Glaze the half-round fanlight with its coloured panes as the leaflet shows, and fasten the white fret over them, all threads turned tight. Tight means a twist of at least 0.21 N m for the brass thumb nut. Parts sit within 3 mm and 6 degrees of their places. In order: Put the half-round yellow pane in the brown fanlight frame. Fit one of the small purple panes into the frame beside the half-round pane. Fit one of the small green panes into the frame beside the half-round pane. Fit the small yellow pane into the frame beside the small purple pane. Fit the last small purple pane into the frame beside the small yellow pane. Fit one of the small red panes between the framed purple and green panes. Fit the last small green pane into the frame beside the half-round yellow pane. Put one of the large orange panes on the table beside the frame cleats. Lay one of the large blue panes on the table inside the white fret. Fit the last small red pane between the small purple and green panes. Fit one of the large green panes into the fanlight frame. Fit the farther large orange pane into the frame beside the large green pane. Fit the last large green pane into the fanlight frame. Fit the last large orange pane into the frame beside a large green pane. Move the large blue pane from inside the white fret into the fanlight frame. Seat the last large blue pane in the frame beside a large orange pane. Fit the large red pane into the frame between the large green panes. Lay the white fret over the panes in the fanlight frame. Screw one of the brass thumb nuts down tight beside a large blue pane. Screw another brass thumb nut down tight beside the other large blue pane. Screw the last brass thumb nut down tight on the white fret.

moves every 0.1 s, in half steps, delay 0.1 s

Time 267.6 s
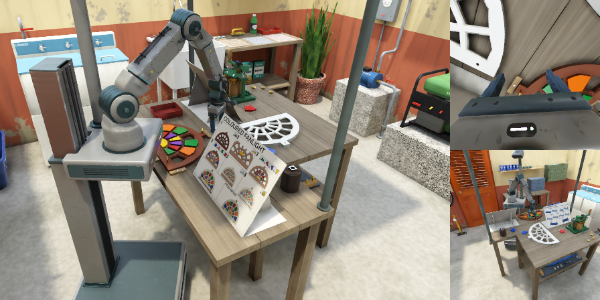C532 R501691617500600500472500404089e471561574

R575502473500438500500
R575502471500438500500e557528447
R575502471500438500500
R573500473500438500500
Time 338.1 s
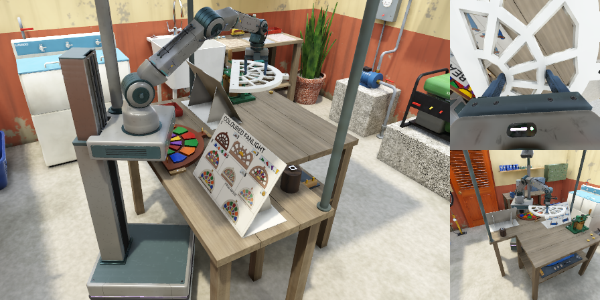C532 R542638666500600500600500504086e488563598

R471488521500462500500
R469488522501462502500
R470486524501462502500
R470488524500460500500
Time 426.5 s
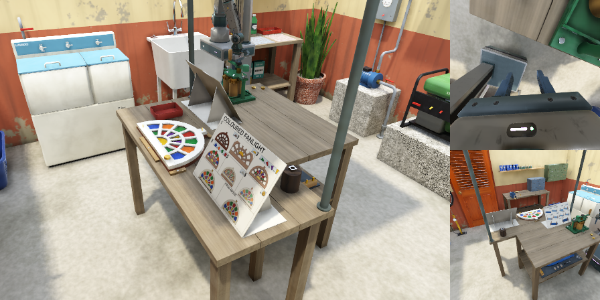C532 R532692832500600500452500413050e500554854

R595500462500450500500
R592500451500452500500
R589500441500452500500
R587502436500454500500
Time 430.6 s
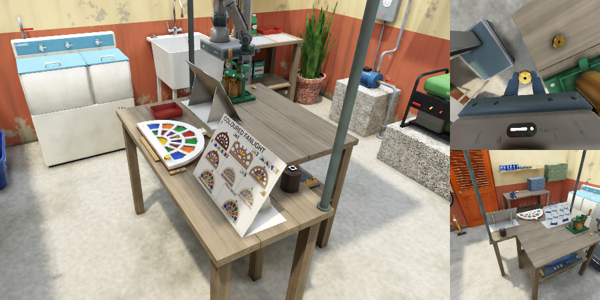C532 R535690831500600499512499401025e491555853

R367474518502506501500e415464551
R370472513502506501500e414468554
R377472509500506500500
R388472503500506500500
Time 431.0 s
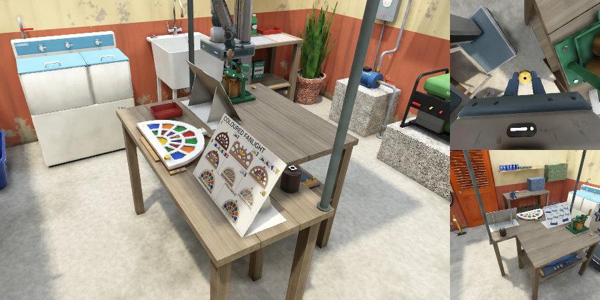C532 R509685834500600500507500400025e474548864

R406476500
R424480498
R456488499
R483496499
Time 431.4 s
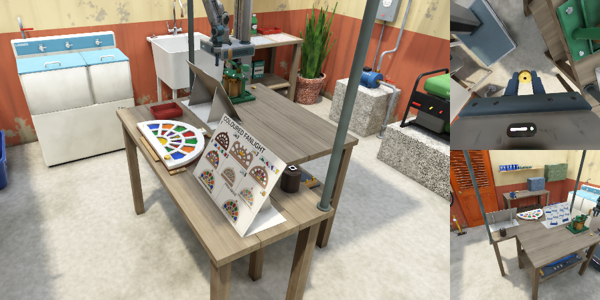C532 R492680834500600500505500400025e464546871

hold
hold
R500500500500502500500
B503500500
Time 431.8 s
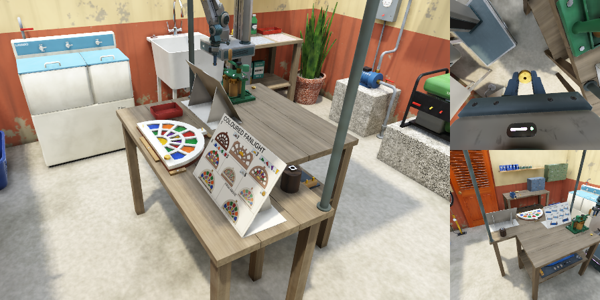C532 R490680834500600500505500400025e463546872

B509500502
B516500504
B523500506
B530500507
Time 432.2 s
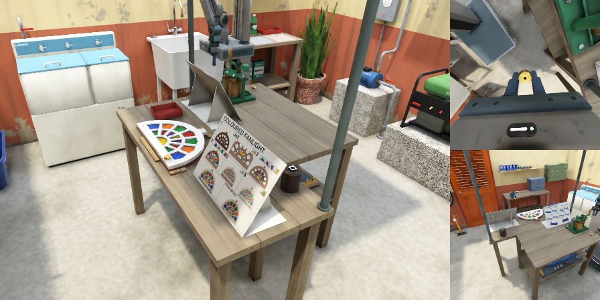C532 R488680832500600500505500400025e461546870

B536500509
B542500510
B548501511
B554501512
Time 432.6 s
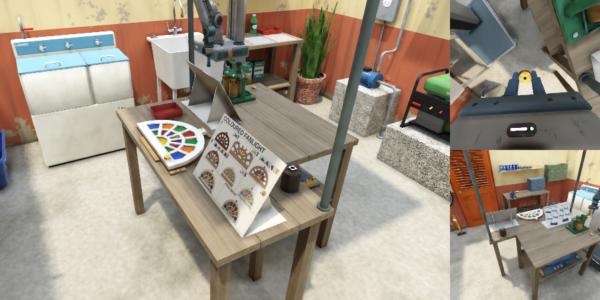C532 R476680823500600500507500400025e447546859

B558501513
B562501512
B566501514
B570501515
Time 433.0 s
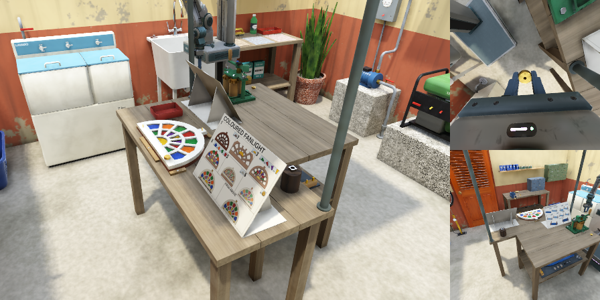C532 R460680809500600500511500401025e428546843

B573501516
B576501516
B577501517
B578501517
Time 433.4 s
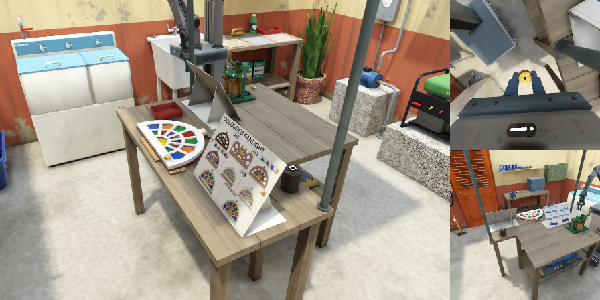C532 R443680793500600500515500401025e412546828

B578501518
B578501517
B577501517
B576501517
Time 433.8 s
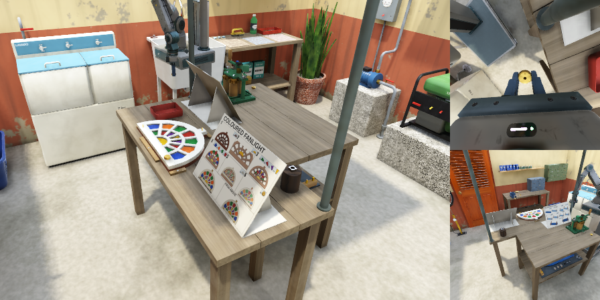C532 R421680770500600500520500402025e386546801

B574501516
B572501516
B568501515
B564501514
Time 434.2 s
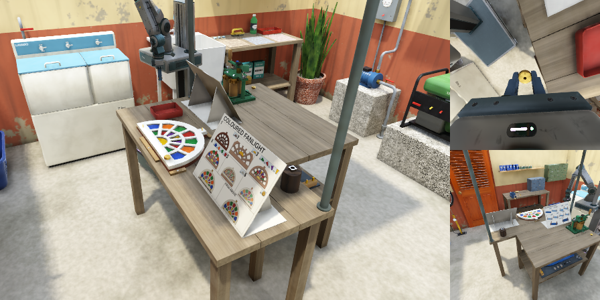C532 R403680750500600500524500403025e367546780

B560501513
B556501512
B551501511
B545501509
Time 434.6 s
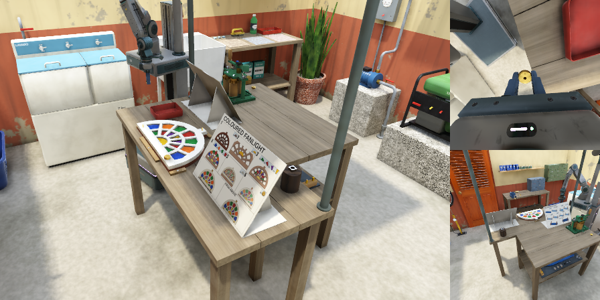C532 R389680734500600500528500404025e353546762

B538501507
B532501506
B526500504
B520500503
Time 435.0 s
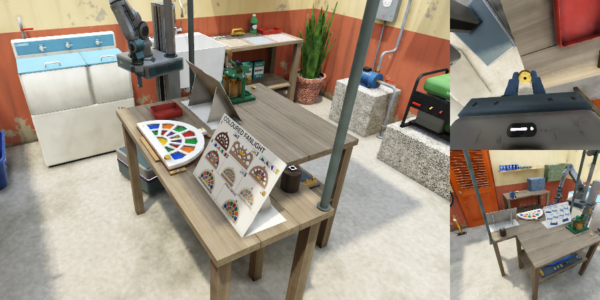C532 R381680723500600500530500405025e345546752

B512500502
B505500502
hold
hold
